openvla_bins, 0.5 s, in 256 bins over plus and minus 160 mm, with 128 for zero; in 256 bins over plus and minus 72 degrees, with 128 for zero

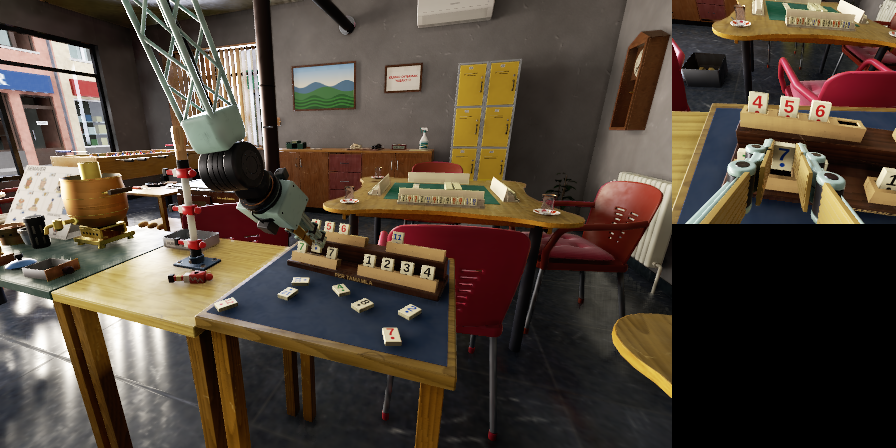R -60 39 840, 38 42 83, 87 14 -47, 28. Base. Camera 370, -1 -96 -29

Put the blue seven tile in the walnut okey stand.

127 134 128 128 128 128 34 128 128 128
